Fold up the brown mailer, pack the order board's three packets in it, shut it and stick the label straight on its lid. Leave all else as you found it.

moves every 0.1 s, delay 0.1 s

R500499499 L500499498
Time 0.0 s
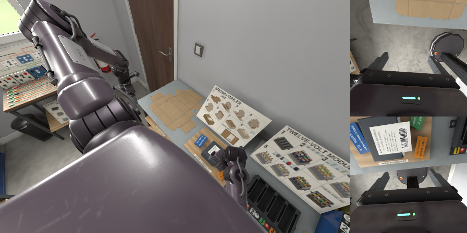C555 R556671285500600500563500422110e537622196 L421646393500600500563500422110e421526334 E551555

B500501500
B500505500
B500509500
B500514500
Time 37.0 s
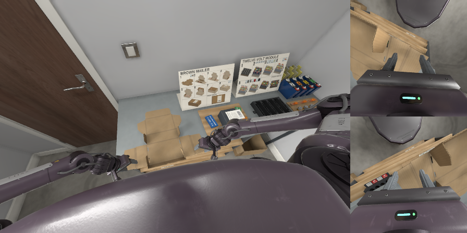C558 R536680302469595498405469502058e610561291 L432680279529595511415531458061e368567231 E488558

R519515503501489501500 L482515496502511499500
R511510501 L489510496
hold
R501500499
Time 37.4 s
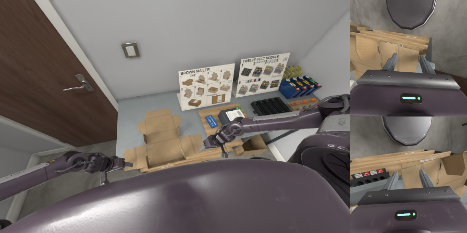C558 R543685304467594492408466480058e611561290 L425685277533594507408534480061e368566230 E488558

hold
L500500499
hold
hold
L500500499
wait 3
R499500500500499501500 L499500498
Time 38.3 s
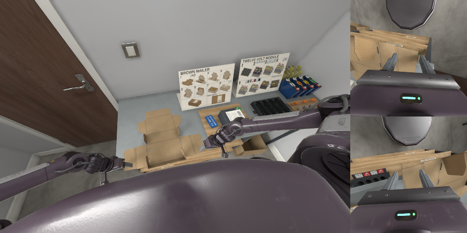C558 R543685304467594492408466480058e611561290 L424685277533594507408534480061e368567230 E488558

R497501500 L499501496500499500500
R497502500500499500500 L499502495500498500500
R498503500 L499503495
R498507500501499500500 L500507497
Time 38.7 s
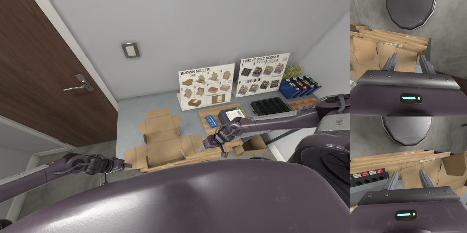C558 R542686305467594492409466479058e609562292 L424686276533594508408534478061e368567229 E488558

R498510500 L501510498
R498511499 L503511500
R497509498 L504509501
R495505498 L506504501
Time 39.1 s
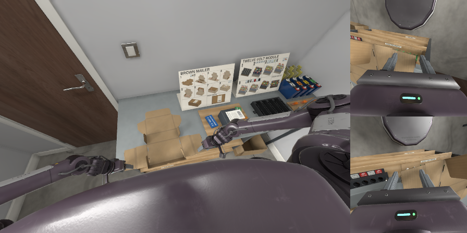C558 R541691305467594492409466478058e608565293 L425691276533594508409534478061e369569231 E488558

R493501498 L507501501
R494498497 L507498501
R495496497 L505496500
R495492498 L505492500501500499497
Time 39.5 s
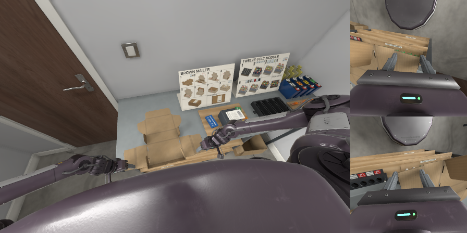C558 R539691304467594492408466478059e606566294 L426691276532594508408533478062e370570232 E488558

R495488498 L506489500
R494486498 L507486501
R492485497 L509485502
R490483497 L511483502
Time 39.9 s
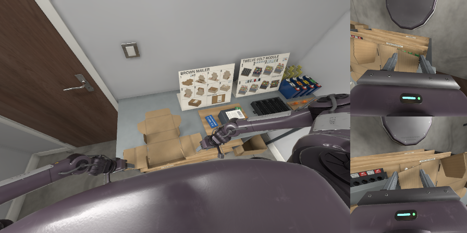C558 R538686304468594493408467478059e608563293 L428686277532594508408533477060e369568231 E488558

R489482497 L512482502
R487480498 L513480505
R486478501500500501496 L513478508500500499495
R484477505 L514477512
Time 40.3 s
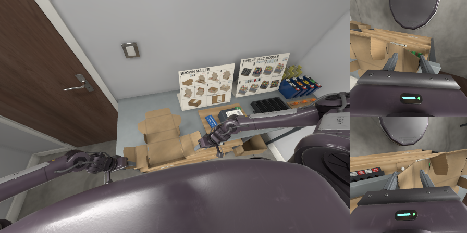C558 R534679303467594493408466478059e609562292 L431679278533594508408534478059e368566230 E488558

R482477508499500500491 L514476517500501499491
R478476511e491493514 L515476522
R475476514500500500490e487494517 L517476527500501500494
R471477516e484496519 L520478529
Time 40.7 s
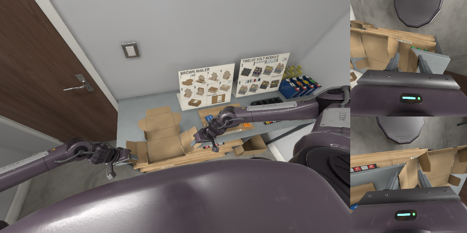C558 R526669308467594492408466479045e607559295 L437669286533594508409534478045e368566234 E488558

R469480517500500501495e480498521 L523480531500501500495
R467484517 L525483532e511505536
R466487516500501500496 L526487531500500499495
R465492513500501502500 L527492528501500498500
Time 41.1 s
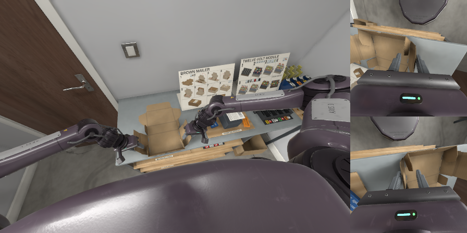C558 R512661315467594492408466479037e600558303 L447661300533594507408534479036e372568246 E488558

R466496510499500505500 L528496525502501496500
R467499506499500506500 L528499520502501494500
R469502502499500506500 L528502515502500494500
R474505498499500506500 L526505509501500494500
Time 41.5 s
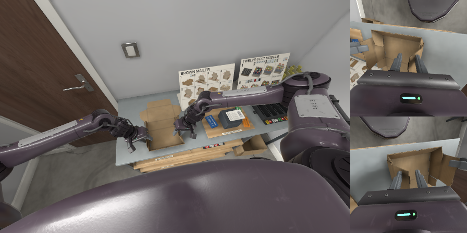C558 R496660319460591491411459480037e588561311 L461660311540591509411541480036e379573258 E488558

R479507496499501505500 L521507505501500495500
R485506495500500504500 L516506503501500497500
R490505496500500503500 L510505501501500498500
R494502497 L506503500
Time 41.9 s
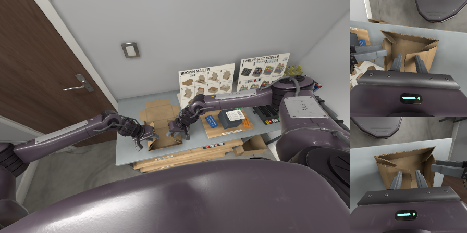C558 R489663318454588490414453481037e585565312 L468663313545589510413546481035e382576261 E488558

hold
hold
R500500499
R502499500 L498499498
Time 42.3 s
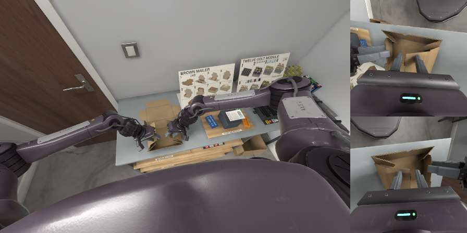C558 R488663318454588490414453481037e585565312 L468663313545589510413546481035e383577261 E488558

R513496502501500497500 L491497497500500501500
R527492505501500494500 L483495495499500503500
R540486508501500493500e518480494 L475492493499500505500
R547480510502501492500 L469488492499500507500
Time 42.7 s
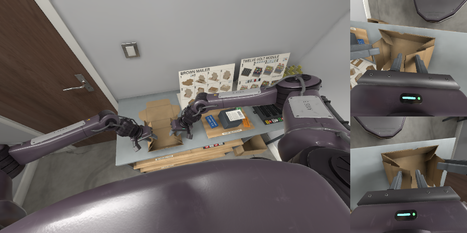C558 R499660320461591491411460481036e590560310 L462661311542590509412543481035e380574258 E488558

R541470510501504493500 L464484492499500507500
R530464509498509495500 L464481491498499506534
R513476512495523496500 L472473493498497503500
R499493516492536495500 L485469497497493501500
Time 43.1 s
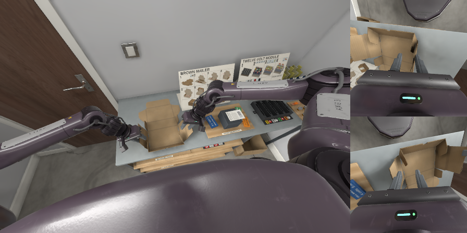C558 R511648326467594495406467498036e599553305 L447652309534594508409535478035e373566252 E488558

R492504518490542494500 L503481505494483500500
R491507519490543495500e480506514 L518497511491474499500e511505521
R493509518491543495500 L526506513489469498500e515509526
R494508517492544495500 L527508512489468498500e518513525
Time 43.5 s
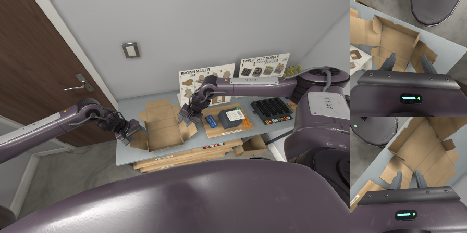C558 R508650334474596500423479560036e592556310 L452649312533594508423531444069e377567258 E488558

R493508516492544496500 L527508510489468498500
R492508517493544497500 L526508510490468498500
R492509518494544497500 L526508512490469499500
R492509519494544498500 L526509512489469499500
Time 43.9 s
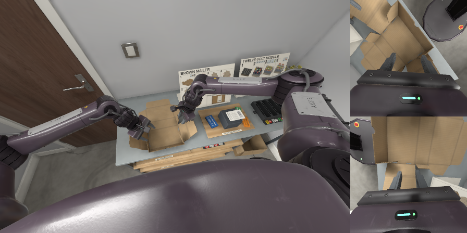C558 R505654341480598504468490594036e585560313 L462652317531595508455522414069e383572265 E488558

R493510520495544498500e478512507 L526511512490468498500
R494510519495544498500e476510507 L525514511490468498500
R493509519496544499500e476511506 L523522510490471498500
R493510520497544499500e476513504 L521530509492475498500
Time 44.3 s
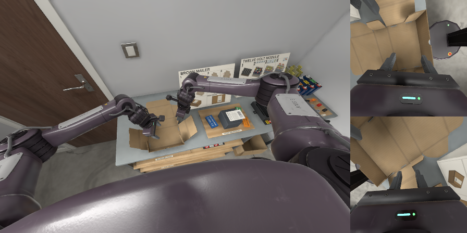C558 R502658350487599507534498594036e576565315 L473658322530595507500507400069e393579272 E488558

R493511520498544499500e473513504 L514537506495483499500
R493511519498544499500 L505540502498492500500
R494512518497543499500 L500538499
R494514516497539499500 L499532499
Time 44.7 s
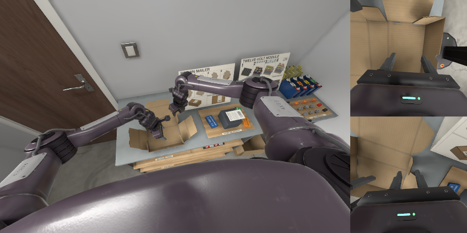C558 R499664359494599509585500553036e565570317 L478675325530595506521500402069e402587274 E488558

R496518510499526499500 L500525499
R498520504500513499500 L500518499
R500513501 L500509499500499500500
hold
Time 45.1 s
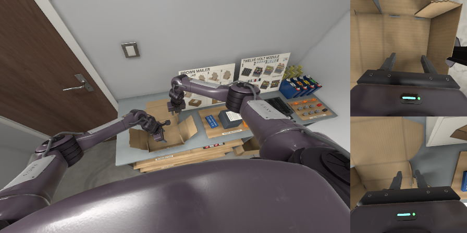C558 R497672363499600508598500521036e555576316 L479685325530595506521500402069e406591273 E488558

hold
hold
hold
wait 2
L500498499
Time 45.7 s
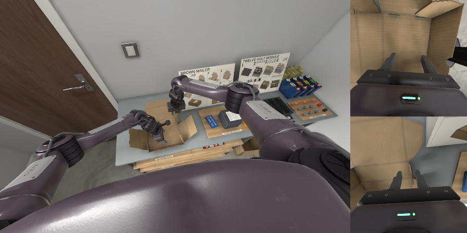C558 R497672363498600508598500522036e554576316 L478685325530595507522500402069e406591273 E488558

hold
hold
hold
R503499498 L503500498
R505500497 L505500497
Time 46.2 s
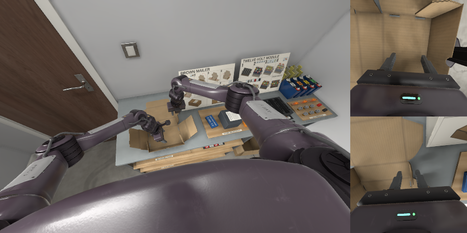C558 R497672363498600508598500522036e554576316 L479685325530595507522500402069e406591273 E488558

R506501497500499501500 L506500496500499500500
R506501497500499501495 L506501497
R504506498 L504505498
R500513498 L500510499
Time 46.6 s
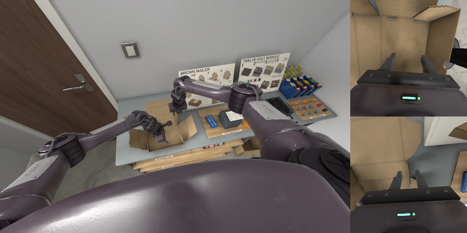C558 R500673363497600508597501523036e557577316 L481686324530595507523500403069e408593273 E488558

R497516498 L499511499
R495516498 L500509498
R496513498500500500495 L500508498
R499509498 L500507499
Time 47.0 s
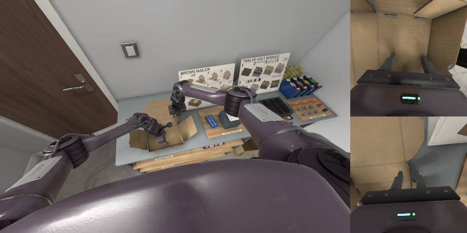C558 R498681362498600508597500523026e553580315 L481690324530595507523500403069e409594273 E488558

R501504499 L499507498
hold
hold
R500499500500500500495
